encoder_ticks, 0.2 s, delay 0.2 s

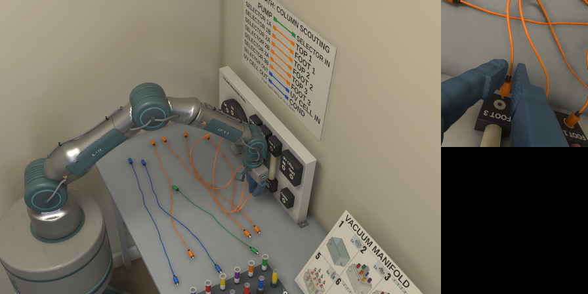R joints 22 50 79 1 47 -17, 655 -249 64, 7 -1 -100, 11 99 0, 11. Torso joints 161. Base. Camera -201 -1169 1451, 44 58 -69, 79 -61 0
2299,2616,2945,2064,2586,1856,11,161,0,0,2048

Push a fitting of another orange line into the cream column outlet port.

2297,2633,2910,2063,2604,1859,5,161,0,0,2048
